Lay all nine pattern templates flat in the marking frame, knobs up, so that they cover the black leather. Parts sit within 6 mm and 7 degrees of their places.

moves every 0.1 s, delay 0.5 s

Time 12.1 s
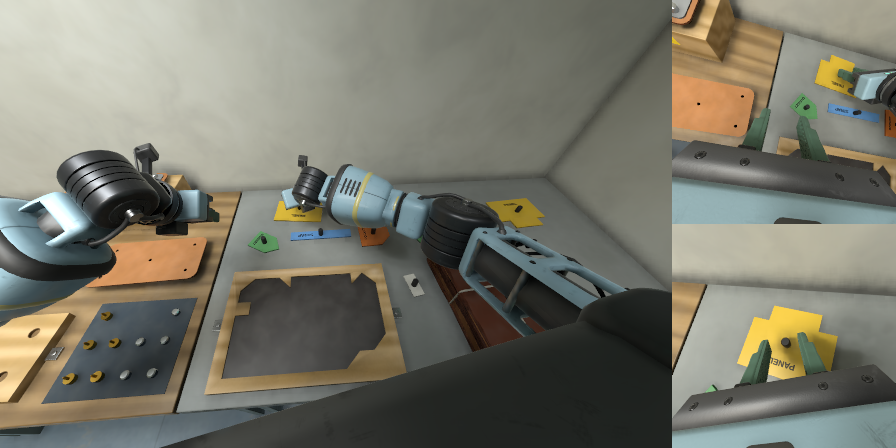C547 R472628391473576559591500542038e547573313 L431589338496582557600500508038e382571256 E486548

R500499500500500500470
R500500500
R500500500
hold
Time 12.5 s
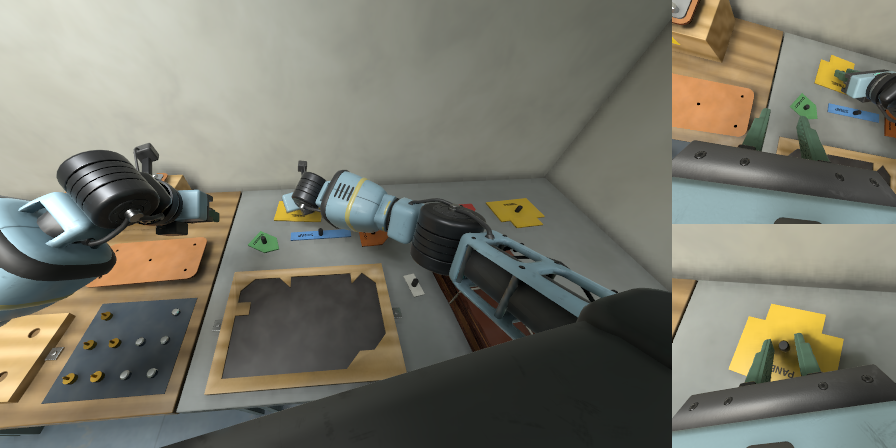C547 R472632392473576559591500542030e545574312 L431589338496582557600500508038e382571256 E486548

hold
hold
R500495500
R500488498
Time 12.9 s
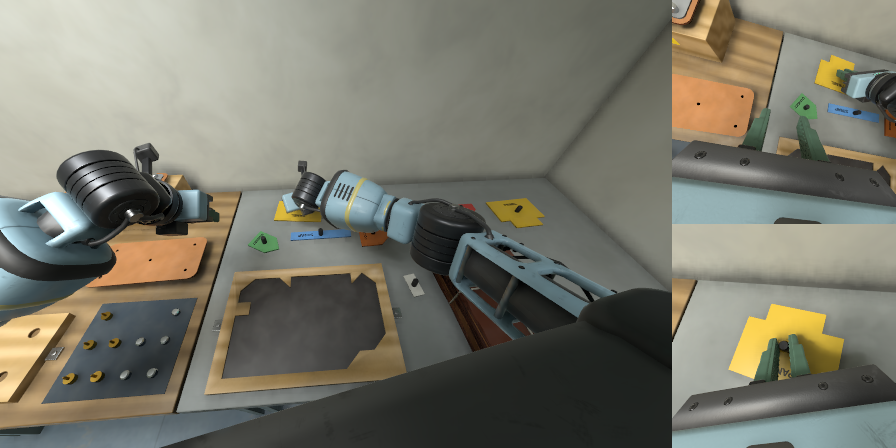C547 R472632392473576559591500542013e545574312 L431589338496582557600500508038e382571256 E486548

R500477493
R498471484
R497473470500499500500e523491507
R496480458500498500500
R496487452
R496494449499498500500
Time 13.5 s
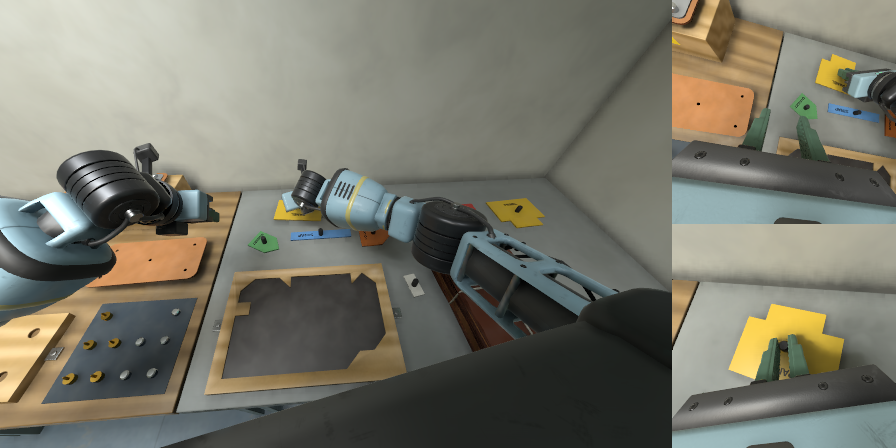C547 R472630391474576559591500541013e546573313 L431589338496582557600500508038e382571256 E486548

R495498448
R495500448500498500500
R495501447
R496501448500499500500e500507497
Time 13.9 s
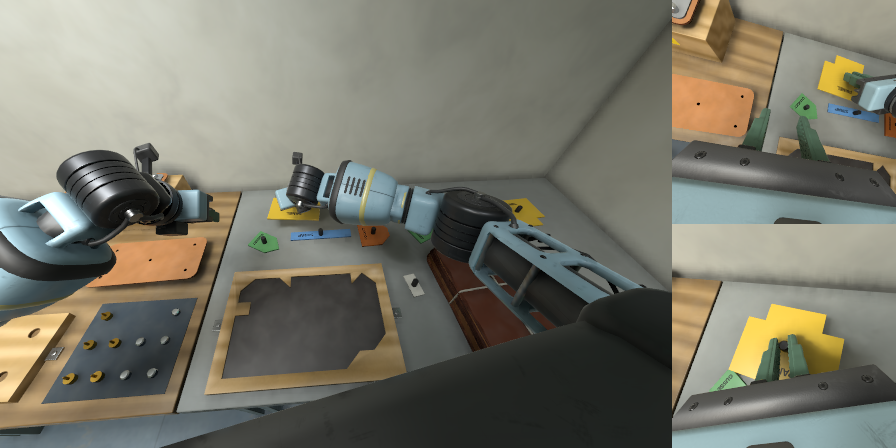C547 R471618380473576559590499543013e555570316 L431589338496582557600500508038e382571256 E486548

R495501448500498500500e497506497
R495501447e493508496
R495501447499498500500
R495500447
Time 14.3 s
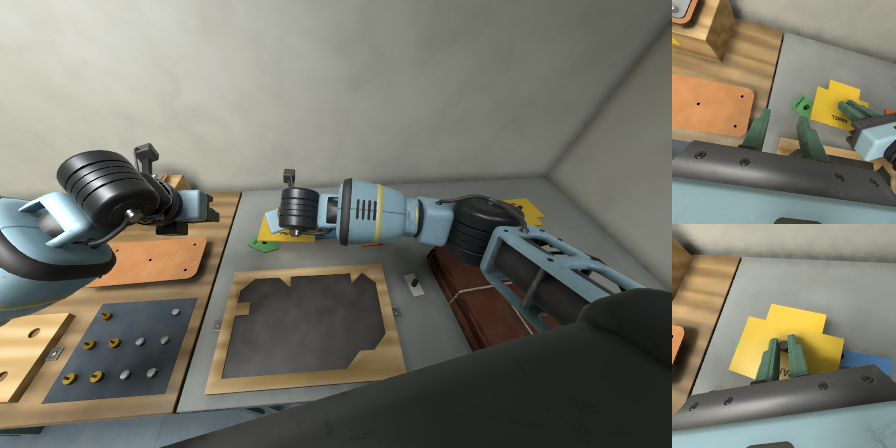C547 R469616358471576558589500545013e560573315 L431589338496582557600500508038e382571256 E486548

R495501448500498500500e483503497
R495502448e478489502
R495504450500498500500e473480505
R496508453e470478503
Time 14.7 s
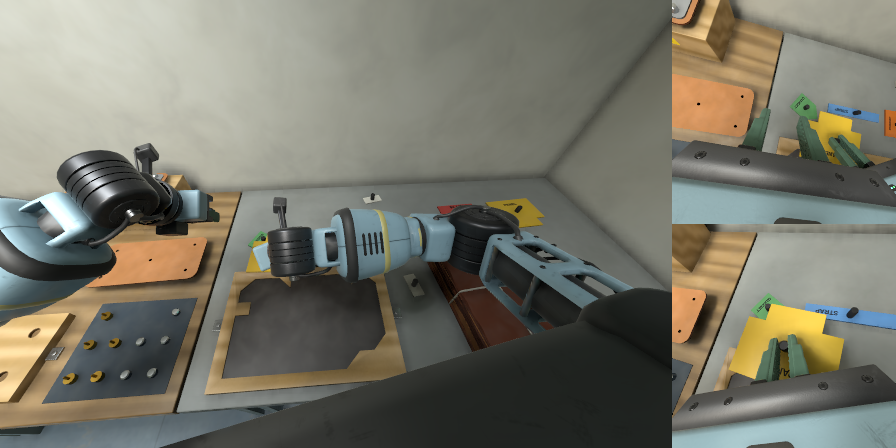C547 R467617332470576558588499547013e558578313 L431589338496582557600500508038e382571256 E486548

R498515465e475485500
R498517477499499500500e482491498
R499517488e489495499
R500512497e494496500
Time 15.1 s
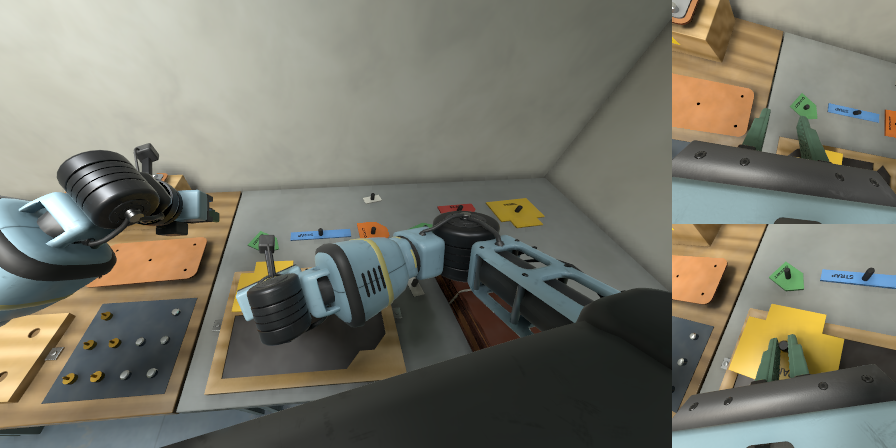C547 R465617313468575557587499549013e552577312 L431589338496582557600500508038e382571256 E486548

R500506500
hold
R500500500
hold
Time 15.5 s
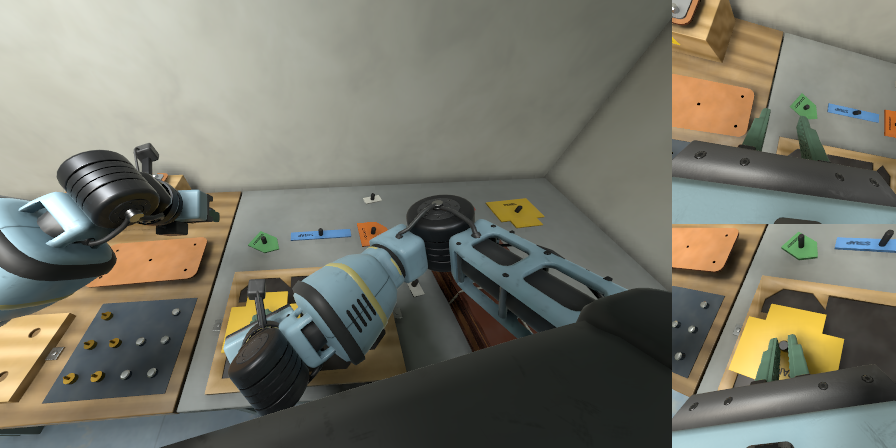C547 R464622297467575557586500551013e542571313 L431589338496582557600500508038e382571256 E486548

R500500500
hold
hold
hold
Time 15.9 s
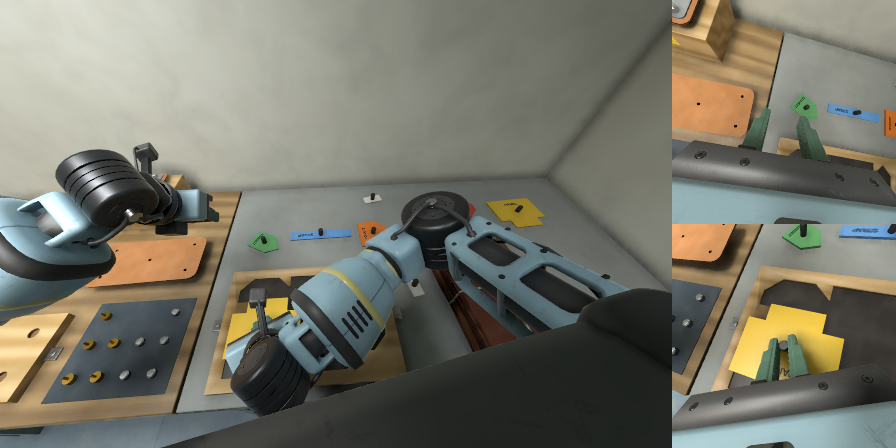C547 R463625296467576556586500551013e540570313 L431589338496582557600500508038e382571256 E486548

R501503500500500499500
R502506500
R501506500
R500505500
R500505501
R499504501
R499503501
hold
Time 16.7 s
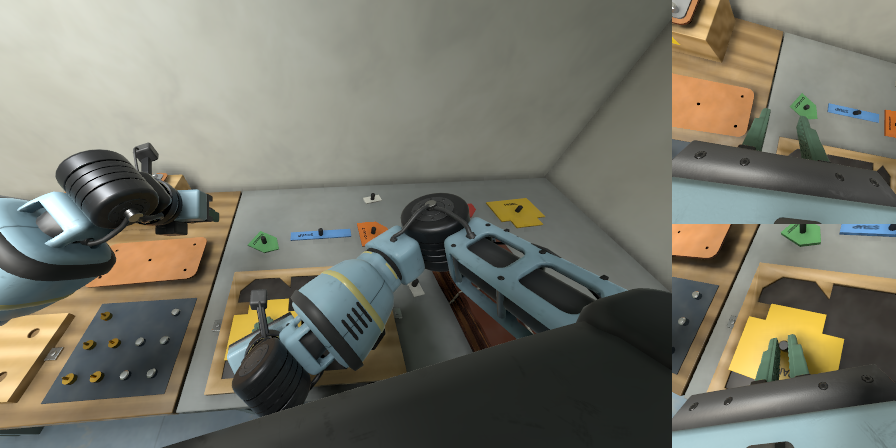C547 R464627296467576556586499551013e540570312 L431589338496582557600500508038e382571256 E486548

hold
R500501500500500500514
hold
hold
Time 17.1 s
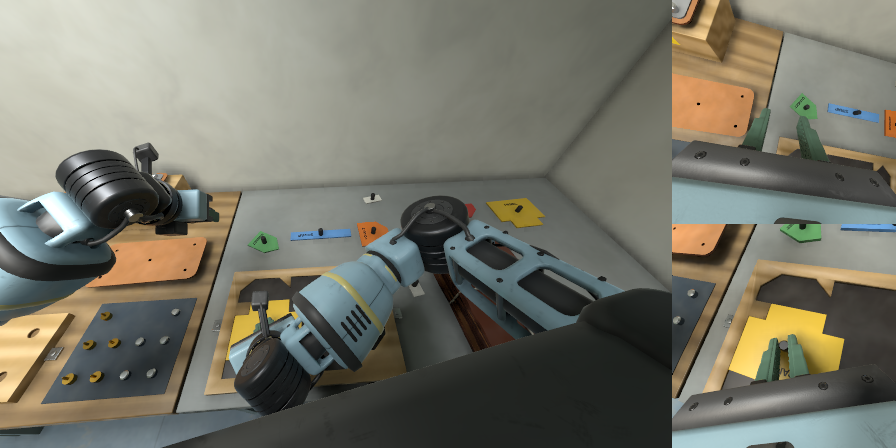C547 R463629296467576556586499551013e541571312 L431589338496582557600500508038e382571256 E486548

R500500500
R500499500
R500494500
R501486500500501500500e498490503
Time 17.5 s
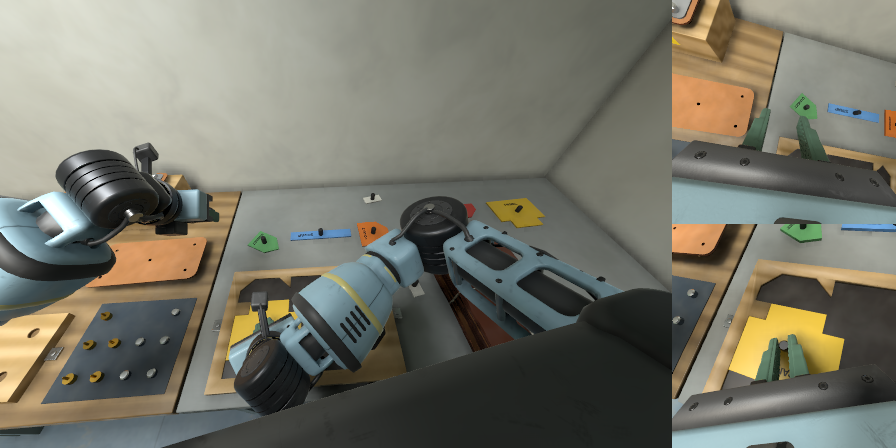C547 R463629296467576556586499551019e540572312 L431589338496582557600500508038e382571256 E486548

R505475503499506499500e495476506
R512467508498511499511e494462508
R526470519497518499500e503458511
R539479529496524499500e517469511
R546489534496527498500e526476511
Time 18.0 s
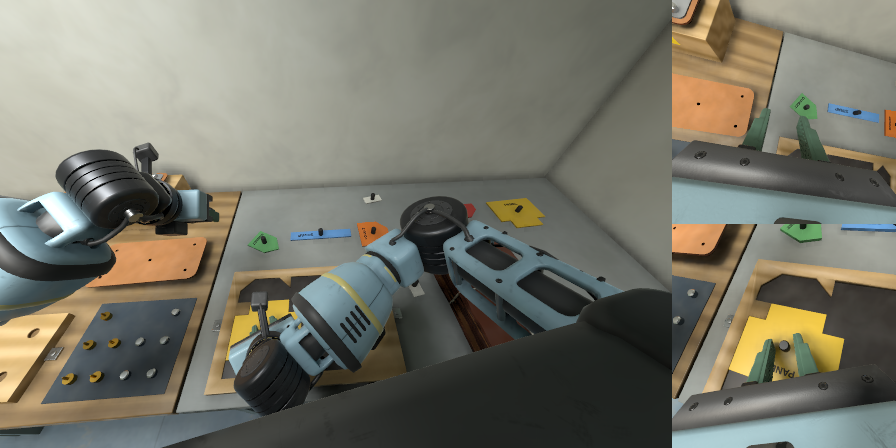C547 R464627296467576556586499551027e540570312 L431589338496582557600500508038e382571256 E486548

R547494534496527499500e531483509 L502499501
R547498534496527499500e536495507 L506501499500502500500
R548500534496527500500e539501505 L514502498500504500500
R547501533496527500500e539502503 L528505496500508500500
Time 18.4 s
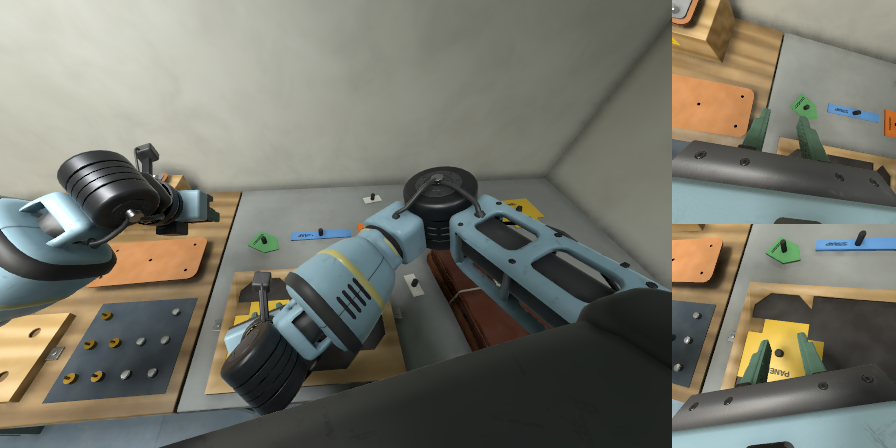C547 R469616301477577559593500537038e540558316 L431589338496582557600500508038e382571256 E486548

R548501534496527501500e539501501 L540507494500512500500
R547501533496526501500e539500499 L548508493500514500500
R547501532496527501500e538501497 L555510491499516500500
R546500532496527502500e535500495 L557510491500517500500
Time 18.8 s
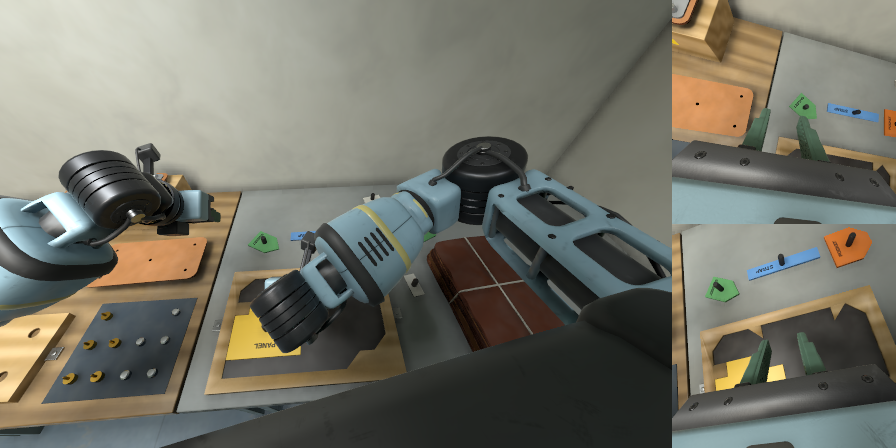C547 R492613317505582557600499493038e558551320 L433589338497582558600500506038e382572257 E486548

R546501532496527503500e533500494 L557511491500517500500
R545501532497526503500e530498494 L556510491500517500500
R545500532497526503500e527500493 L556510491500517500500
R544500532498526503500e524500493 L556510490500517499500
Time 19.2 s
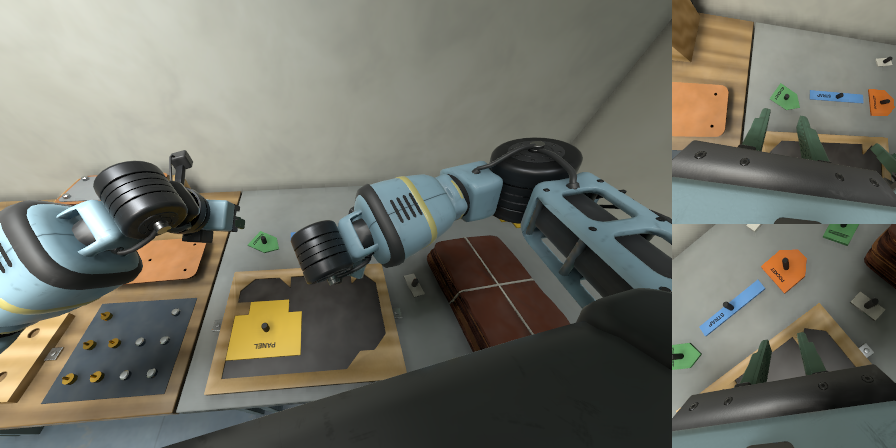C547 R510613329523585548591499459038e570551320 L448592335505582557600500491038e387574260 E486548

R545501532498527503500 L556510490500517499500
R543503531499526504500 L555510490500516500500
R541505529499525504500 L556509490500516500500
R534510524499521503500 L556509490500517500500
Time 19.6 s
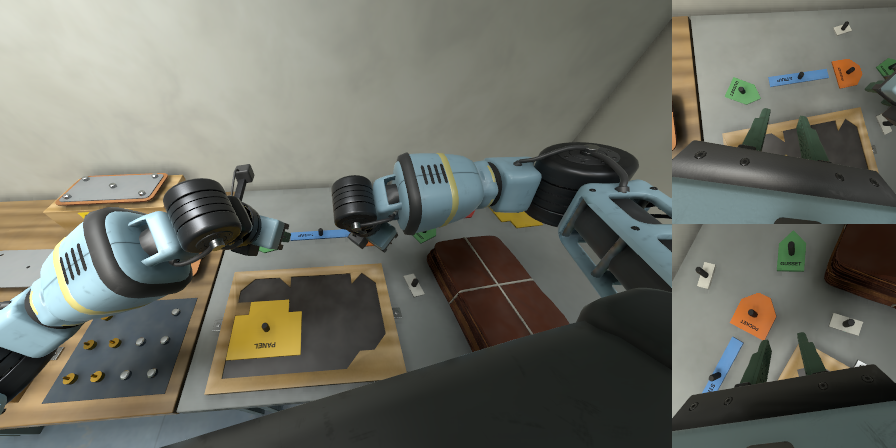C547 R532614344537589529564499423038e588551317 L475597331521582553593501463038e401578269 E486548

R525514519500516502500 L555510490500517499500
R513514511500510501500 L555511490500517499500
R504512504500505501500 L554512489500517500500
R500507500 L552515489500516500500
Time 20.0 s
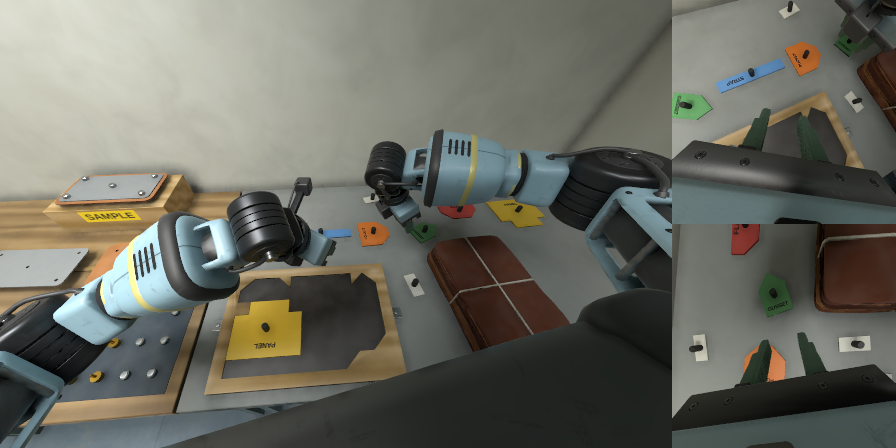C547 R551614358540591511529499404038e596552314 L500601327533582547581500441038e415580276 E486548

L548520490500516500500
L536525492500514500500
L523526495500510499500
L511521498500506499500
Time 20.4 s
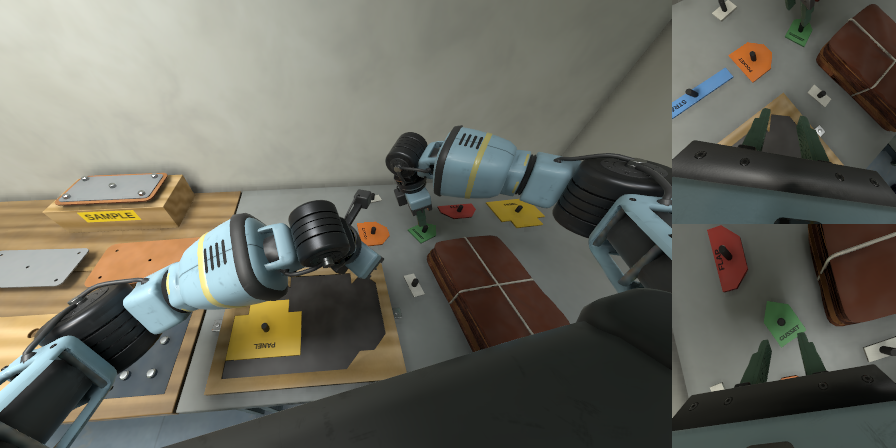C547 R560620364538592501508498400038e595555314 L524606323544582536564500423038e431581280 E486548

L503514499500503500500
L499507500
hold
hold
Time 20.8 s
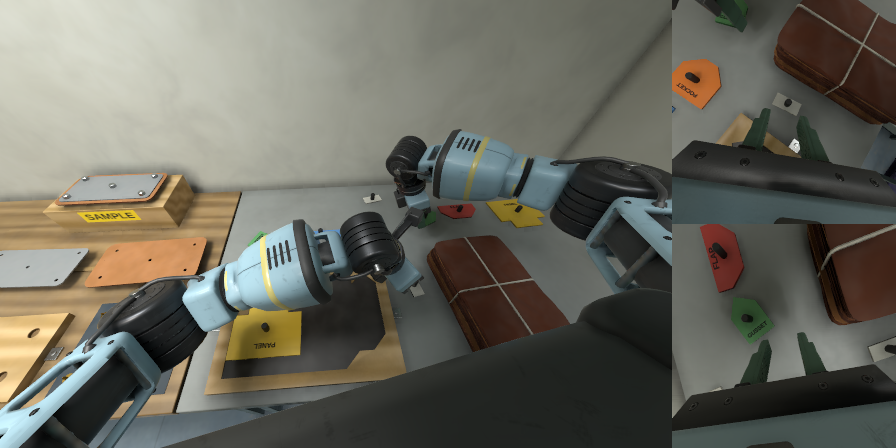C547 R560621364538593501507498400038e595555314 L541613319550582527547500412038e441582280 E486548

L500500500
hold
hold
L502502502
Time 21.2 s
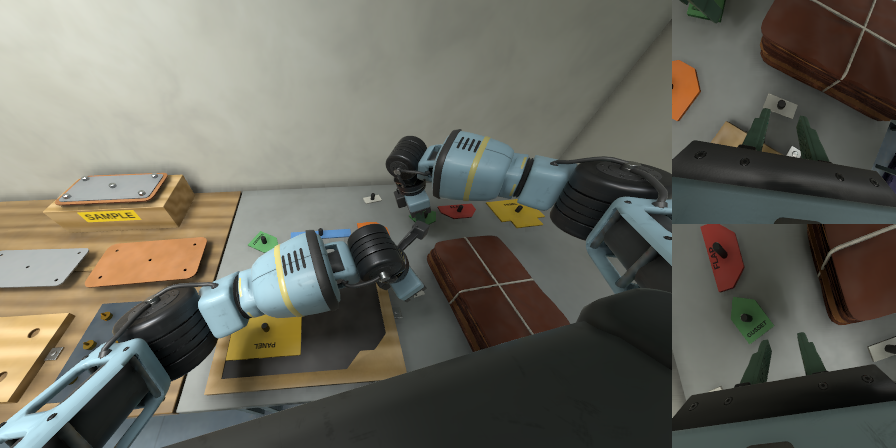C547 R560621364538593501507498400038e596555314 L544620319552582524541500409038e444584279 E486548

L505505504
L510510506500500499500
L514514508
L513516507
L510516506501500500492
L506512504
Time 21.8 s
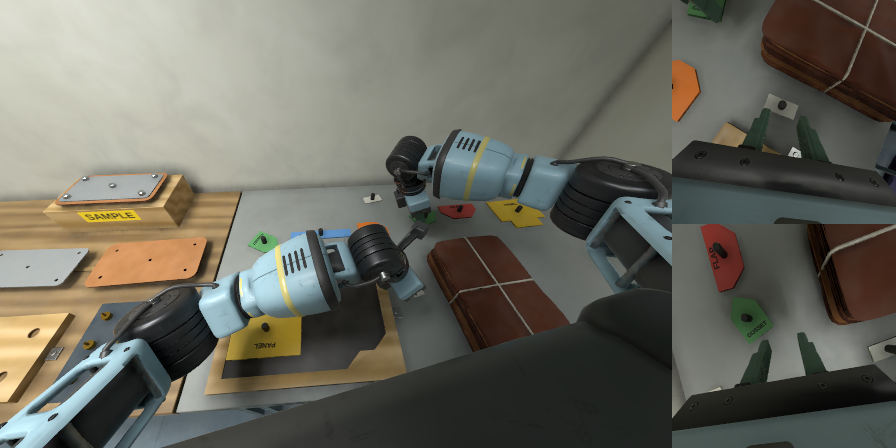C547 R560621364538593501507498400038e596555314 L544621319552582524542500409038e444584279 E486548

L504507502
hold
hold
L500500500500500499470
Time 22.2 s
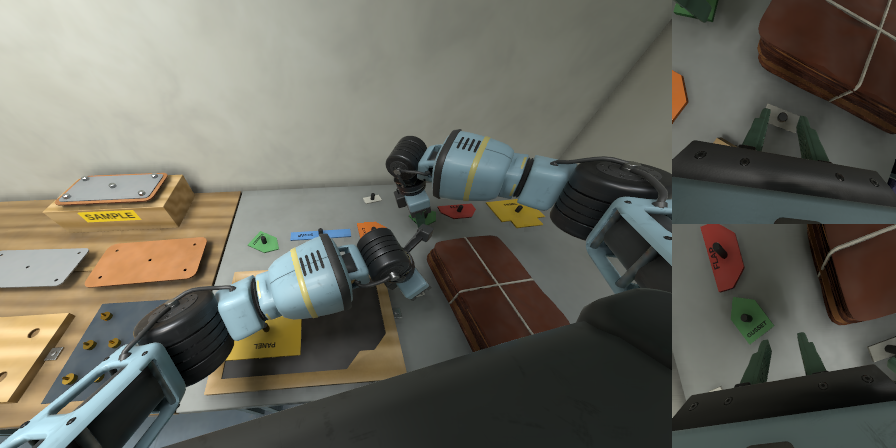C547 R560621364538593501507498400038e596555314 L549627322553582524542500409038e449585278 E486548

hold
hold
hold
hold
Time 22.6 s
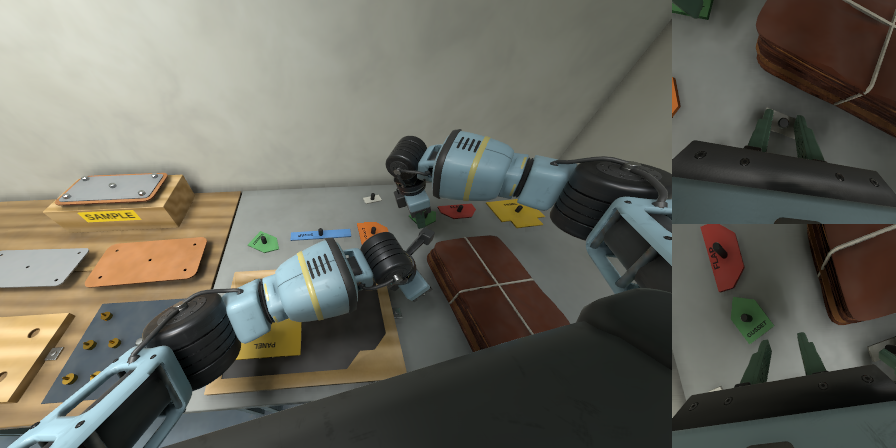C547 R560621364538593501507498400038e596555314 L551629323553581524542500409030e452586277 E486548

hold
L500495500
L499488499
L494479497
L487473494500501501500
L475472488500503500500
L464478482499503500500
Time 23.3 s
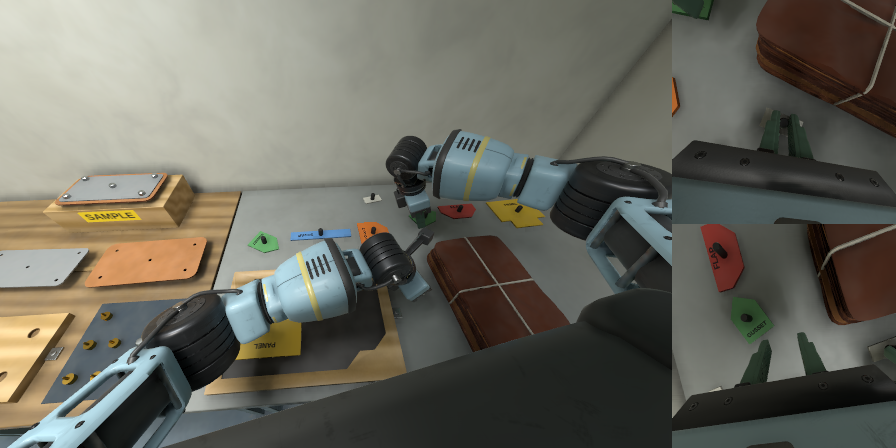C547 R560621364538593501507498400038e596555314 L551629323553581524542500409013e452587277 E486548

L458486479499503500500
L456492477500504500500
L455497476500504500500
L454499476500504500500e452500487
